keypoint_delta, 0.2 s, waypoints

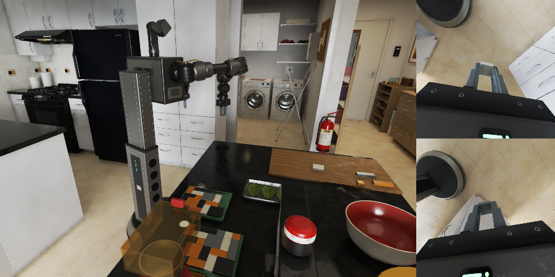R 118 485 1781, 0 100 0, 80 0 60, 25. L -209 485 2044, 0 100 0, -18 0 98, 25. Base. Camera 1496, 0 36 93, 100 0 0

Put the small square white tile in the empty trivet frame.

R498499499505500504498500499 L499499500500501495499501504 B446503436
